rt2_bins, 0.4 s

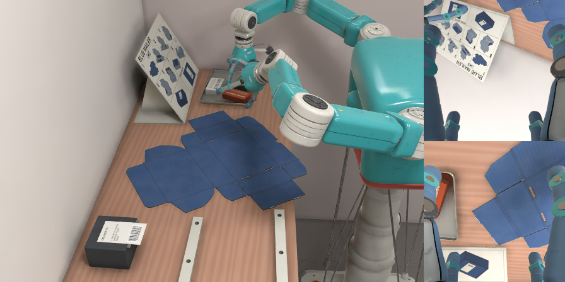R 470 -267 1064, 0 0 -100, 71 71 0, 126, tips 0 -73 123, 72 0 123, 0 72 123, -72 0 123. L 476 -25 1177, 54 -61 -58, -37 44 -82, 126, tips 0 73 123, 73 0 123, 0 -73 123, -73 0 123. Base. Camera 411 1330 1928, 9 -81 -58, -100 -8 -4

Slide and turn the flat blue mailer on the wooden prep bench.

0 128 128 128 128 128 128 0 128 128 128 128 128 128 128 128 128 128 128 128 86 198 71 187 200 205 0 128 128 128 128 128 128 128 128 128 128 128 128 128 128 128
